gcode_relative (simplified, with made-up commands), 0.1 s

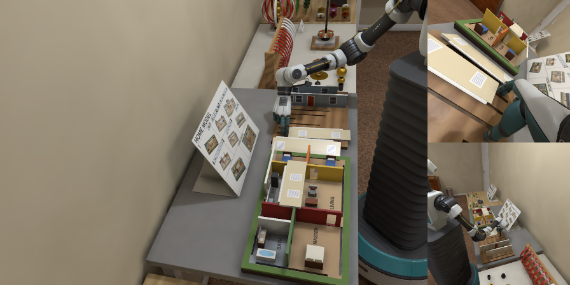R 430 -384 32, -2 -2 -100, 70 72 -2, 88, tips 15 -5 124, 24 98 126, 6 98 126, -10 40 66, -21 39 59. Base. Camera 1279 723 1078, -31 -72 -62, -87 48 -12

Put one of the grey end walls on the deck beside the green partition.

G91 G1 X-0.3 Y0.9 Z7.7 A0.0 B0.0 C0.0 S88.1
